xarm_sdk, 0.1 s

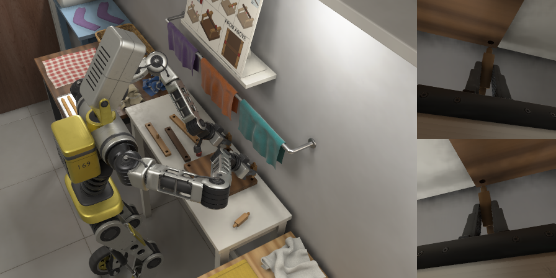R 533 -242 85, 71 0 -71, 0 100 1, 19. L 532 -51 86, 70 0 -71, 0 100 0, 19. Base. Camera -246 -1232 1485, 36 61 -70, 87 -49 1
right.set_servo_cartesian([532.7, -241.9, 84.6, 179.5, 45.2, 179.6])
right.set_gripper_position(146)
left.set_servo_cartesian([532.1, -51.0, 85.5, 179.7, 44.8, 179.7])
left.set_gripper_position(146)
base.move(0.0, 0.0, 0.0)

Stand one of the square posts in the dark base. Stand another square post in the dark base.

right.set_servo_cartesian([532.4, -241.9, 84.8, 179.5, 45.2, 179.5])
right.set_gripper_position(1)
left.set_servo_cartesian([532.1, -51.0, 84.0, 179.6, 44.8, 179.7])
left.set_gripper_position(3)
